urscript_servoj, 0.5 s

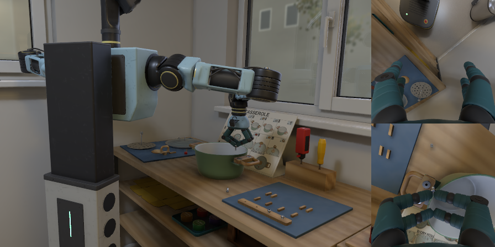R joints 28 83 -39 119 -101 83 125, 382 -363 151, 0 1 -100, 3 100 1, 1, tips 19 -8 109, 19 9 109, -19 7 108, -19 -7 108. L joints 135 80 -124 132 -77 93 158, 349 286 289, -1 0 -100, -30 95 0, 112, tips 19 66 131, 19 -66 131, -19 -66 131, -19 66 131. Torso joints 741. Base. Camera -799 -678 446, 89 42 -16, 42 -91 1
servoj([0.4872, 1.4492, -0.6886, 2.0709, -1.7568, 1.4482, 2.1773]) # right
rq_move(254) # right
set_thumb([0.019, -0.008, 0.109]) # right
set_index([0.019, 0.009, 0.109]) # right
set_middle([-0.019, 0.007, 0.108]) # right
set_ring([-0.019, -0.007, 0.108]) # right
servoj([2.3508, 1.3901, -2.1620, 2.2983, -1.3520, 1.6227, 2.7520]) # left
rq_move(0) # left
set_thumb([0.019, 0.066, 0.131]) # left
set_index([0.019, -0.066, 0.131]) # left
set_middle([-0.019, -0.066, 0.131]) # left
set_ring([-0.019, 0.066, 0.131]) # left
set_torso([0.741])
set_base([0.000, 0.000, 0.0000])

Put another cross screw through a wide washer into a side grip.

servoj([0.7703, 0.8815, -0.8284, 1.8645, -2.0115, 1.7595, 2.1443]) # right
rq_move(255) # right
set_thumb([0.019, -0.007, 0.108]) # right
set_index([0.019, 0.006, 0.108]) # right
set_middle([-0.019, 0.007, 0.107]) # right
set_ring([-0.019, -0.006, 0.107]) # right
servoj([2.3512, 1.3919, -2.1620, 2.2997, -1.3522, 1.6233, 2.7521]) # left
set_base([0.000, 0.000, 0.0001])
